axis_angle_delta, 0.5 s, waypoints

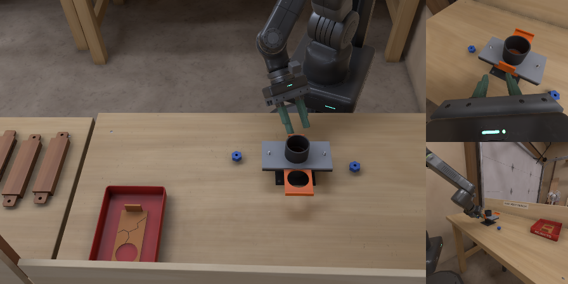R 451 28 76, 50 55 -67, 79 -60 10, 39. Base. Camera 1215 213 972, -55 -31 -78, -43 90 -6

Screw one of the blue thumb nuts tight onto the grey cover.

position: -0.7 5.1 1.6; rotation: -0.60 -0.28 0.75 59.3
base: 0.0 0.0 0.0
